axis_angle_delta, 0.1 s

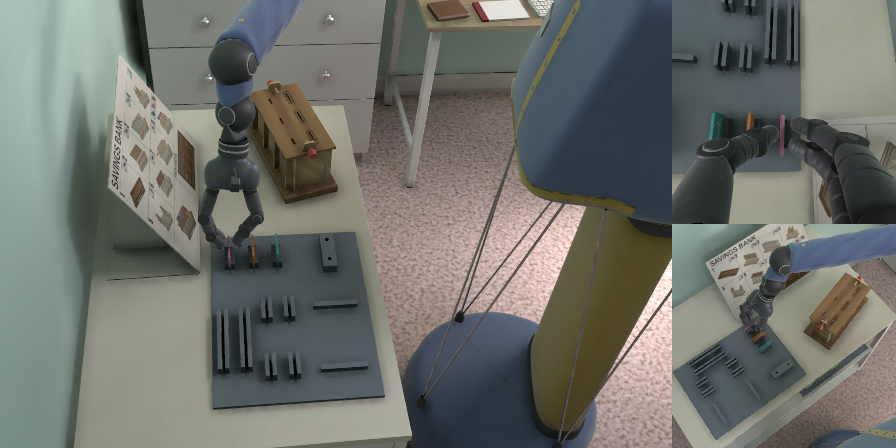R 724 189 884, 0 40 -92, 98 18 8, 13, tips 0 -18 176, 15 17 178, -15 18 178. Camera 466 1281 2110, 3 -69 -73, -99 -10 6

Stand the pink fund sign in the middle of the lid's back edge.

position: 0.1 0.0 -1.7; rotation: 0.75 -0.64 0.17 0.1; gripper: 1.4; thumb: 0.0 0.0 0.0; index: 0.0 0.0 0.1; middle: 0.0 0.0 0.1
